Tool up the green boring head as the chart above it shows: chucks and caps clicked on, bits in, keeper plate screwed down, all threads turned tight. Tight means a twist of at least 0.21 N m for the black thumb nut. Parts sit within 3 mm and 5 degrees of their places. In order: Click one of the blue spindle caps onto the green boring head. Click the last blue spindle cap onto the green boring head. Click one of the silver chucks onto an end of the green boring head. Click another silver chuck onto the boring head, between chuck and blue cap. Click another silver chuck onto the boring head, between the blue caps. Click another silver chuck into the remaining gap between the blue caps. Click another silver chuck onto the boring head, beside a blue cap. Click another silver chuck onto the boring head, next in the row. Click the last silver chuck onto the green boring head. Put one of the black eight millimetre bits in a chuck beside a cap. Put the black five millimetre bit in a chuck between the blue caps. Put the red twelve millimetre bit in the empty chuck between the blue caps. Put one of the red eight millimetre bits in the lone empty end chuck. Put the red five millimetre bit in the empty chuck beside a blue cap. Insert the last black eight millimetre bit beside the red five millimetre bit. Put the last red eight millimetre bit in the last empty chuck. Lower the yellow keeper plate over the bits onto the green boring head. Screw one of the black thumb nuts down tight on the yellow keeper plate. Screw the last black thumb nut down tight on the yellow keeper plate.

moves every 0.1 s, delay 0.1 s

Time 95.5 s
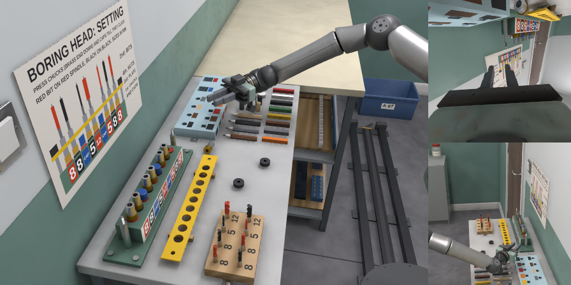C535 R495635498421505439561501421024e618589513

R500513490517494488500
R500517486523491484500
R501520486526488481509
R500521485526486480500
R501520485525484479500
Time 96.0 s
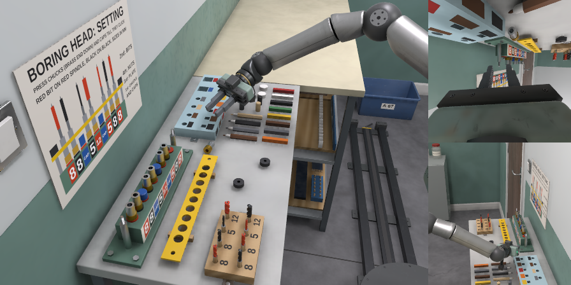C535 R495643493436543437573510432033e609577501

R501519486523483479500
R501518488519484481500
R500516490513487486500
R500513492508491491500
R500510495504496495500
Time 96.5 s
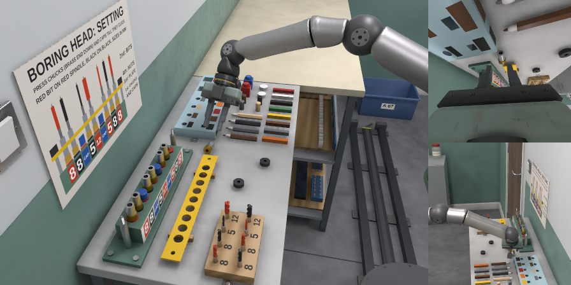C535 R496653486475582448591503459033e591581482

R499506497
R500504499
hold
hold
hold
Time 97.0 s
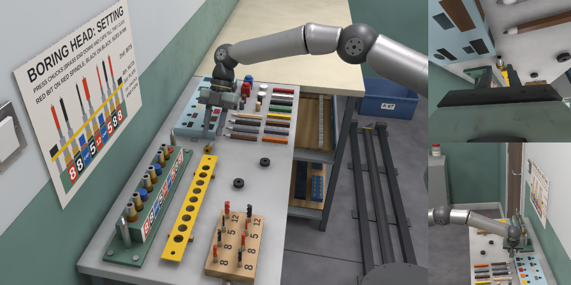C535 R496656484480584450593500463033e588584480

R498504498
R497510496500499500500
R497515494
R497516494
R498514495
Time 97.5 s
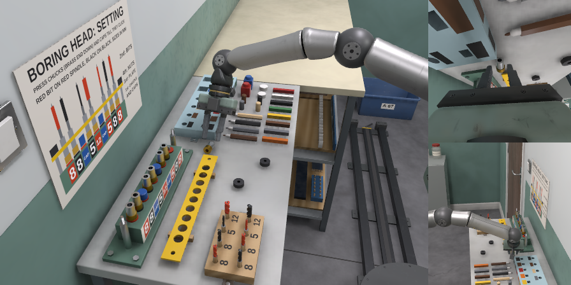C535 R494661482480584450593500464033e587587479

R499510496
hold
hold
hold
R500500500500500500467
hold
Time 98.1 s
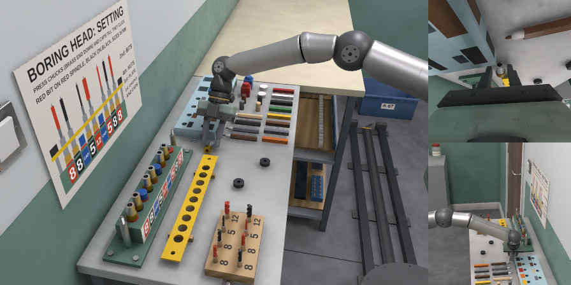C535 R494664481480584450593500464033e586588479

hold
hold
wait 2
R499493500500500501500
R498486499501498503500
R496479497503493508500
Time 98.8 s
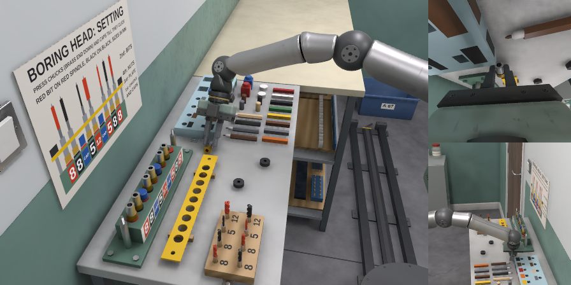C535 R494663481480584450593501464019e586588479

R493477495505487514500
R489477492508482521500
R487479490511478525500
R486480488514477526500
R486480489515477526500
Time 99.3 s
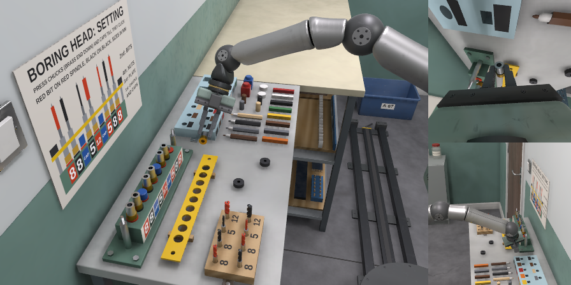C535 R489650477465582454593538497019e592574478

R486480489516477525500
R486482489517477525500
R486484489519478525500
R486486490520479525500
R486488489521479524500
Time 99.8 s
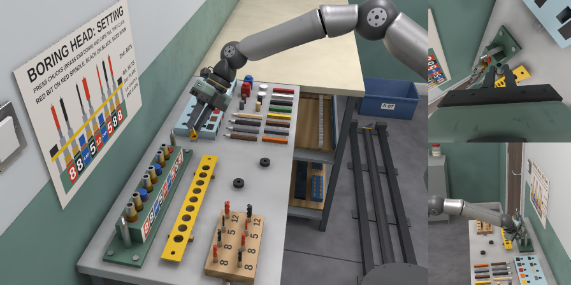C535 R482641471447575460561566544019e597568480

R486491489522480523500
R486493489523481523500
R487495489524482523500
R487496489526483523500
R486498489527484522500
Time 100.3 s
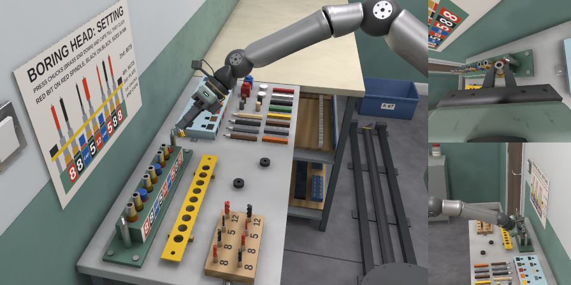C535 R474637465430563467508553584019e600568485

R486498489526485520500
R488498491524487518500
R491502493519491514500
R494507495512494509500
R497508497506497505500
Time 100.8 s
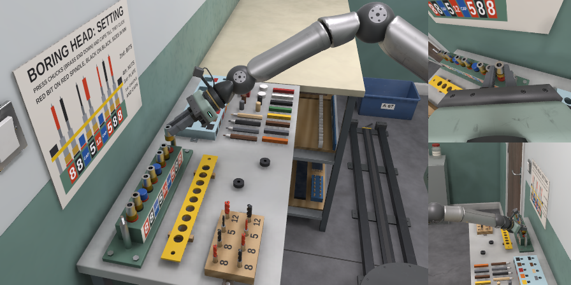C535 R467636460417549473473507596019e599574489

R500508500
hold
R500501500500500500500
hold
hold
R501502500499500499500
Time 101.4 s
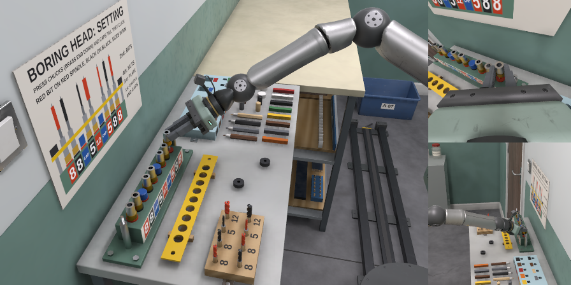C535 R466639459416547473470500595019e598578490

R501504499497500499500
R501506500
R500508500
R500508500
R500509500
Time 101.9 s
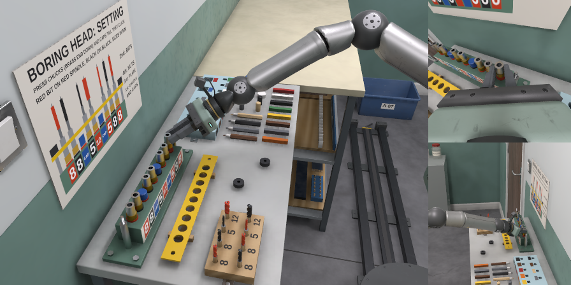C535 R467642459416547472470503595019e598580492

R500511500500500499500
R498512499501500498500
R498516499501500497500
R498518499
R498518499
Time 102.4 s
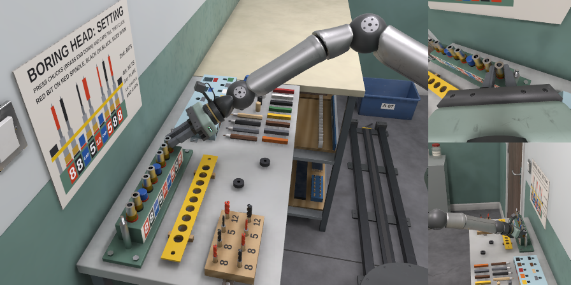C535 R466644459416546473470502595019e597582492

R499515499
R500509500
R501504500499500497500
R501503500499500498500
hold
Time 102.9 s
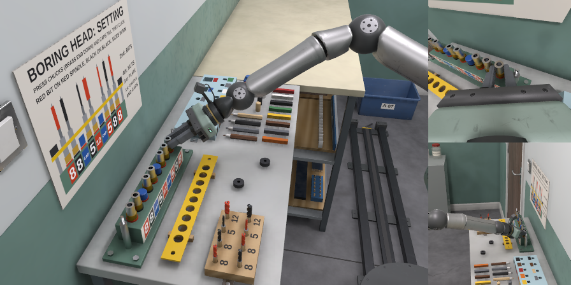C535 R466645459416546473470502595019e597582492

hold
R501500500499500499500
R502499500
R502498500
R502498500499500500500
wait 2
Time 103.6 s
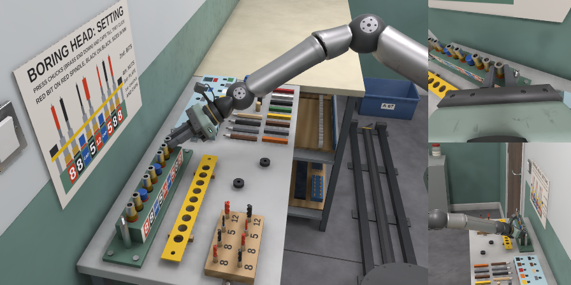C535 R466645459416547473470502595019e597582492

R502498500499500500510
R502498500499500500505
hold
hold
hold
hold
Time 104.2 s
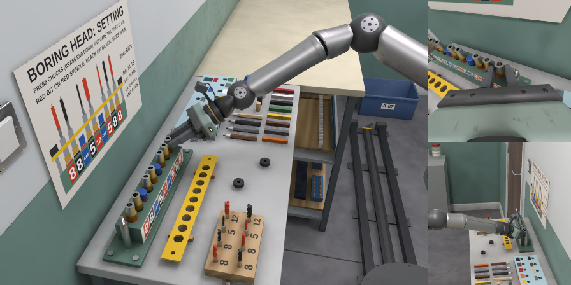C535 R467645459416546472470503595024e598582492

R503496502
R508491502
R513487498
R516488490501499499500
R519491476502497497500
R521495461502496496497
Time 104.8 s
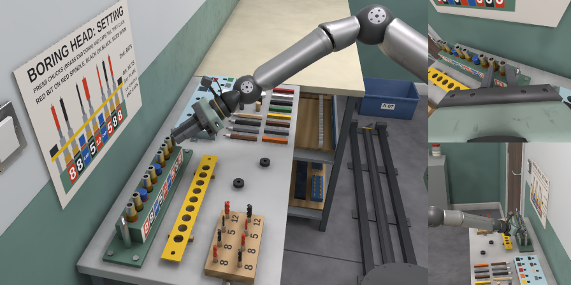C535 R472640458416547472469502595024e602575493

R523497450502495496500
R525498446503494496500
R526498444503494496500
R526497444503494496500
R526497444503494495500
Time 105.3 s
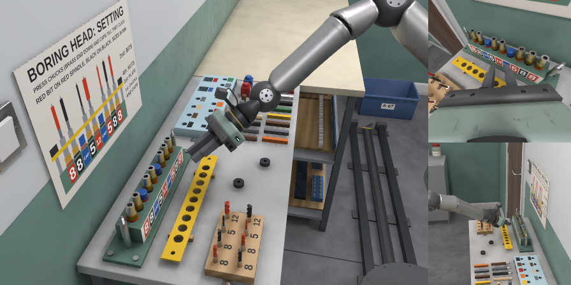C535 R485638431423554467461500592021e603559479

R526497443503494495500
R526498444502494496500
R525499445502494496500
R522504451502494496500
R518510457501495497500
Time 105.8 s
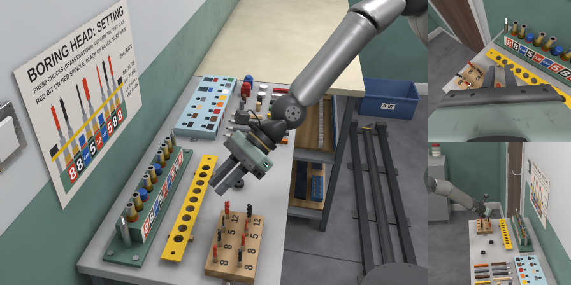C535 R500637401431562461450500587021e604547458

R510518472501497498500
R503522485
R500518494
R500511498
R500505500
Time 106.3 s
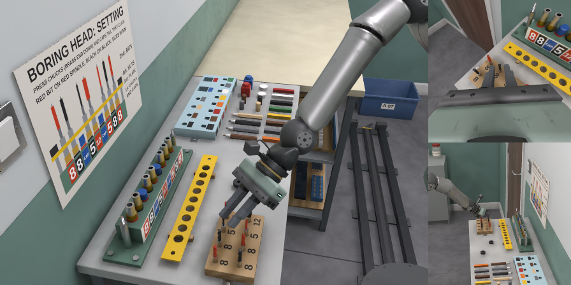C535 R505645387435564459446500584021e600548449

hold
hold
hold
R497505498
R495510497
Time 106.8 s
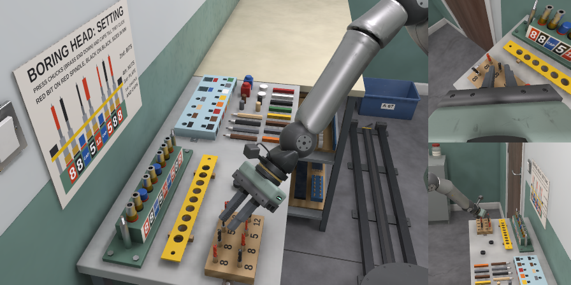C535 R504647387435564459446500584021e598550449

R493514495
R492514495
R493513495
R495508497
R498504499
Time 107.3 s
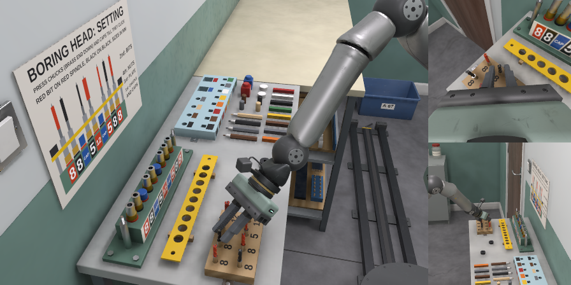C535 R501654384435564459446500584021e593555447

R499501500
hold
R500500500500499500479
hold
hold
hold
